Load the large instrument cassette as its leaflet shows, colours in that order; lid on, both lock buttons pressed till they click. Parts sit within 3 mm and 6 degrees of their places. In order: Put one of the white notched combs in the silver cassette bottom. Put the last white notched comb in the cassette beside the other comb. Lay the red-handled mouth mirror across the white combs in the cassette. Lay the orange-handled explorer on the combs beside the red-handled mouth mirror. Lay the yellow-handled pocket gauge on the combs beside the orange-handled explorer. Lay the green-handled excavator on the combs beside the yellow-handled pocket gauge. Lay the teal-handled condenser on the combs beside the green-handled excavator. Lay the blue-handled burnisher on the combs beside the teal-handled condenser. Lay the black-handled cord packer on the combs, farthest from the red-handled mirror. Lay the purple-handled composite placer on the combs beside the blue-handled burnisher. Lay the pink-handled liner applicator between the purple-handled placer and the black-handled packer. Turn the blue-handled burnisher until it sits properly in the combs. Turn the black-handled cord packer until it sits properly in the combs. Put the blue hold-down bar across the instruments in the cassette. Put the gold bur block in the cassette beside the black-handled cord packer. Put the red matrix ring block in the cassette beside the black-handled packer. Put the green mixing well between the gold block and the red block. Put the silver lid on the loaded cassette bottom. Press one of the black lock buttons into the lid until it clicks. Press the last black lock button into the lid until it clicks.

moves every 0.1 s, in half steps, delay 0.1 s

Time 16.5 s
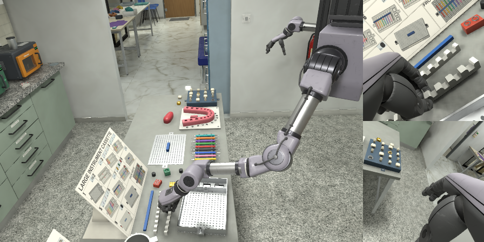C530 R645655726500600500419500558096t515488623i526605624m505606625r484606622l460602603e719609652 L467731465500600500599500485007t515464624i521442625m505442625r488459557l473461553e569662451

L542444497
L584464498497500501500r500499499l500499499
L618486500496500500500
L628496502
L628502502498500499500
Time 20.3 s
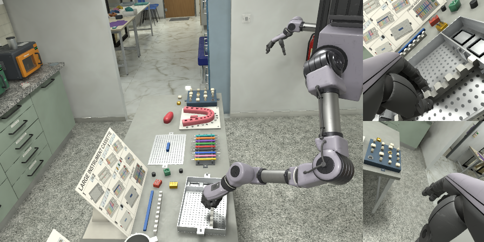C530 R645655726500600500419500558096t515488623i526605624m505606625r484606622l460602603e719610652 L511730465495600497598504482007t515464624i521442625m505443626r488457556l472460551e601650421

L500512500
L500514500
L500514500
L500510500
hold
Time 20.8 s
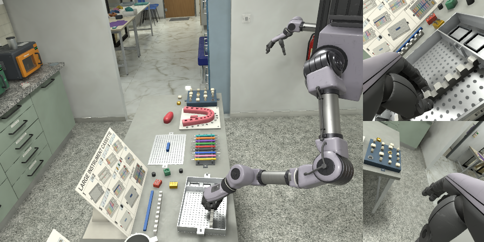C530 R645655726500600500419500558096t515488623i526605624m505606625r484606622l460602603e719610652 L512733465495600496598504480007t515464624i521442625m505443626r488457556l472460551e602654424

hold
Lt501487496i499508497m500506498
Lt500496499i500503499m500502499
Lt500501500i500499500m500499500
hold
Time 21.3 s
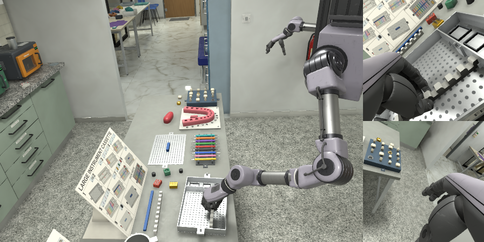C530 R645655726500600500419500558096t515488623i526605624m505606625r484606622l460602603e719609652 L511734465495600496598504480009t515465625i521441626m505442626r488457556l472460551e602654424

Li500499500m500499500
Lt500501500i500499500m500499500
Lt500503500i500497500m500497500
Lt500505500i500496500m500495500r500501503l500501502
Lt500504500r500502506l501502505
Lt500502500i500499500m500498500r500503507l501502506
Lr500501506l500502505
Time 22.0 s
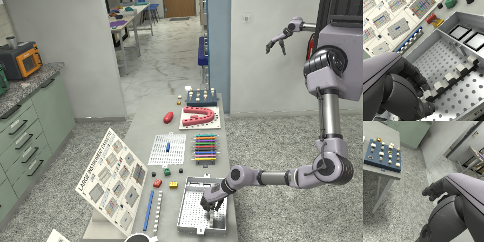C530 R645655726500600500419500558096t515488623i526605624m505606625r484606622l460602603e719610652 L512734465495600496598504480019t515470625i522436626m505436626r488459560l473461554e603654424

Lr500500504l500501504
L499498502r500500503
L499486502l500500502
L498470499
L494446498
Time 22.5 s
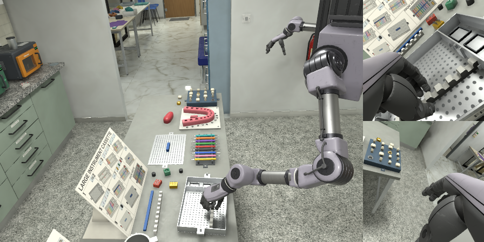C530 R645655727500600500419500558096t515488623i526605624m505606625r484606622l460602603e719610652 L512732466495600496598504480019t515470625i522437626m505436626r489460566l473463559e602653423

L483432500500498500500
L443444504501496498500
L400470504501492496500
L376488506503490497500
L366494504503488497500
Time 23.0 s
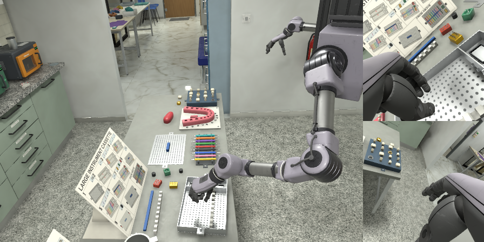C530 R645655726500600500419500558096t515488623i526605624m505606625r484606622l460602603e719610652 L497720466496600497599503484019t515470625i522437626m505436626r489460566l473463559e590644419

L366500504501488496500
L369500507501490498500
L369502507501490498500
L379508507501490498500
L416524506500492500500
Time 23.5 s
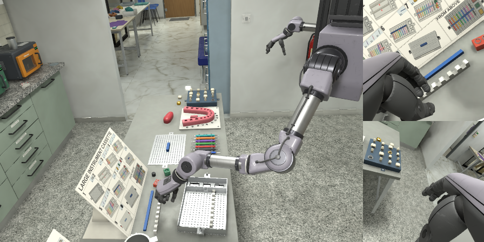C530 R645655726500600500419500558096t515488623i526605624m505606625r484606622l460602603e719610652 L466720467500600499600500493019t515470625i522437626m505436626r489460566l473463559e569659447

L455538506500496500500
L484534502
hold
hold
hold
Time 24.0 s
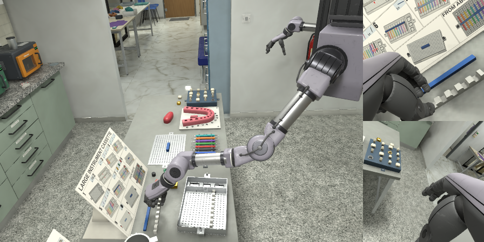C530 R645655726500600500419500558096t515488623i526605624m505606625r484606622l460602603e719610652 L454725468501600500600499496019t515470625i522437626m505436626r489460566l473463559e557659464

L501514503
L503528503499500502500
L503536503
L502536501
L500526500
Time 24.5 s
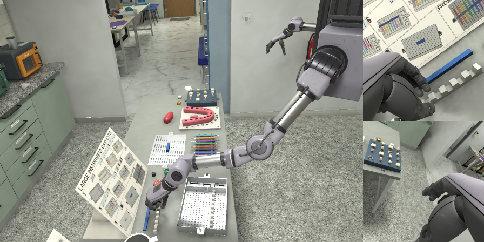C530 R645655726500600500419500558096t515488623i526605624m505606625r484606622l460602603e719610652 L454731468500600500600500496019t515470625i522437626m505436626r489460566l473463559e557660466

L499520502
L500510500
hold
L501500498
Lt500497500i500503500m500503500
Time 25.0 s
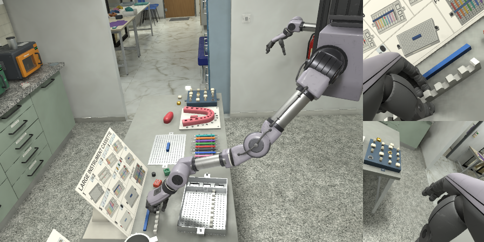C530 R645655726500600500419500558096t515488623i526605624m505606625r484606622l460602603e719609652 L454734468500600500600500496019t515470625i522437626m505436626r489460566l473463559e555659470

Lt500494500i499506500m500506500
Lt500494500i499506500
Lt500494500i499507500m500506500
Lt500498499i500503499m500502499
Lt500492497i500504498m500504498r500500499l500500499
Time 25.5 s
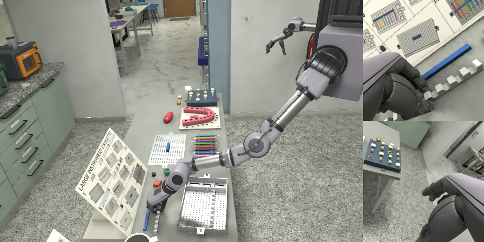C530 R645655726500600500419500558096t515488623i526605624m505606625r484606622l460602603e719609652 L454734468500600500600500496009t515466625i521442626m505442626r489460566l473463559e555659470

Lt501485494i499507497m500506496r500500497l500500498
Lt502480493i499509497m500508496l500500497
Lt502482494r500500497
Lt502483494i499510496r500500497l500500498
Lm500508496l500500498
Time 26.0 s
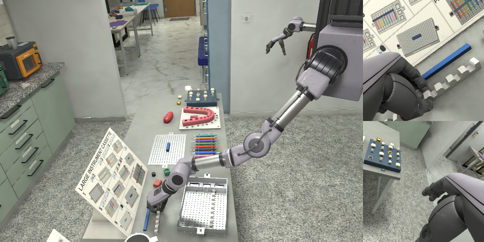C530 R645655726500600500419500558096t515488623i526605624m505606625r484606622l460602603e719610652 L454734468500600500600500496007t515464624i521442626m505442625r489460563l473463557e555659470

Lr500500497l500500498
L500500500
L500498500r500499497l500499498
L500486500
L500470500
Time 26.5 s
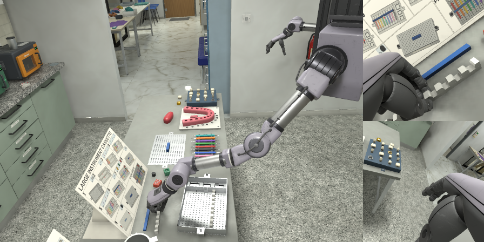C530 R645655726500600500419500558096t515488623i526605624m505606625r484606622l460602603e719609652 L454734468500600500600500496007t515464624i521442625m505442625r488459558l473462554e555659470

L500450500r500499498l500499498
L504440500
L536444497500502500500
L572460498498506499500r500499499l500499499
L608480498496510499500
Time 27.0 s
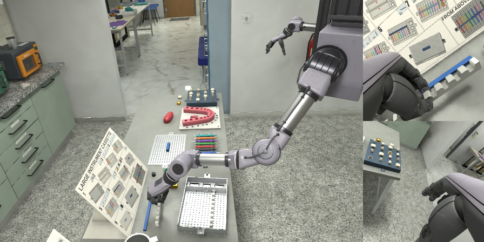C530 R644655726500600500419500558096t515488623i526605624m505606625r484606622l460602603e719609652 L459721468499600499600501495007t515464624i521442625m505442625r488458556l472461551e561660459

L622492500496510499500
L627500499496510499500
L618504498498510499500
L590514500500508500500
L560524500501506498500
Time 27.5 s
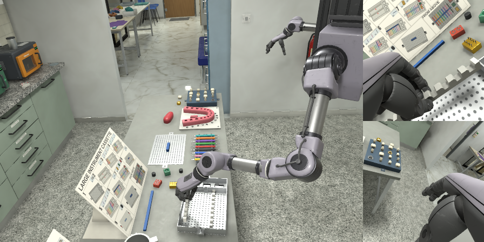C530 R645655726500600500419500558096t515488623i526605624m505606625r484606622l460602603e719609652 L489720468498600495599501487007t515464624i521442625m505442625r488457555l472460551e583655431

L527520502
L509508499
hold
hold
L499504502499502502500
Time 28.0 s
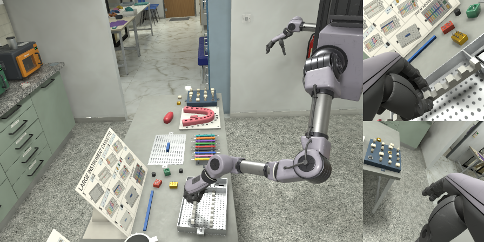C530 R645655726500600500419500558096t515488623i526605624m505606625r484606622l460602603e719609652 L494723468499600495599500485007t515464624i521442625m505442625r488457555l472460551e588654427

L499510504499504504500
L499516502499504504500
L498516499
L499512502
L500506506
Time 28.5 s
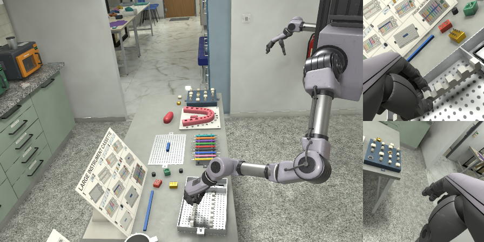C530 R645655726500600500419500558096t515488623i526605624m505606625r484606622l460602603e719610652 L494726468497600494599502483007t515464624i521442625m505442625r488457555l472460551e589656430

L501506503504500500500
L501510498509500499500
L499518497
L501522498504500500500
L500516500
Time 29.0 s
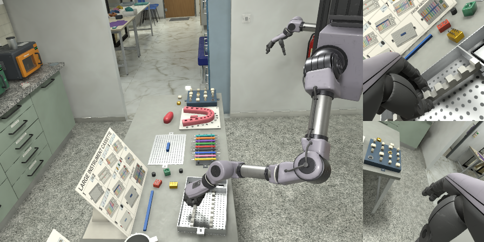C530 R645655726500600500419500558096t515488623i526605624m505606625r484606622l460602603e719609652 L494729468497600498599502483007t515464624i521442625m505442625r488457555l472460551e590658431

hold
hold
hold
L500500500499500502500
L500502500500500504500
L503508499
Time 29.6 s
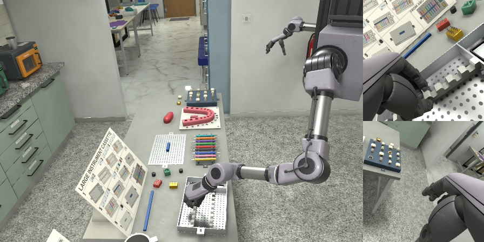C530 R645655726500600500419500558096t515488623i526605624m505606625r484606622l460602603e719609652 L494730468497600499599503483007t515464624i521442625m505442625r488457555l472460551e590659432

L503512499
L500514500
L499514502
L500510500
hold
